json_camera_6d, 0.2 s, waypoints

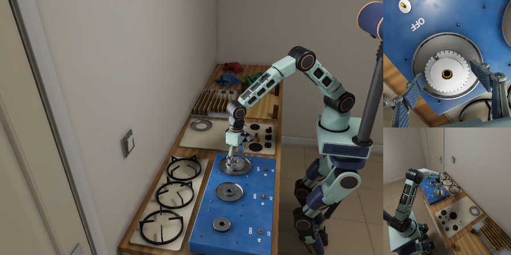R 212 163 1524, 5 86 51, -52 46 -72, 100. Base. Camera 1886, -5 -86 -51
{"arm": {"position": [0.212, 0.163, 1.524], "rotation": [0.851, 0.231, -0.471, -0.522, 0.462, -0.717], "gripper": 0.100}, "base": [0.000, 0.000, 0.000]}

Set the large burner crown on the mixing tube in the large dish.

{"arm": {"position": [0.213, 0.163, 1.524], "rotation": [0.851, 0.228, -0.472, -0.522, 0.453, -0.723], "gripper": 0.102}, "base": [0.000, 0.000, 0.000]}
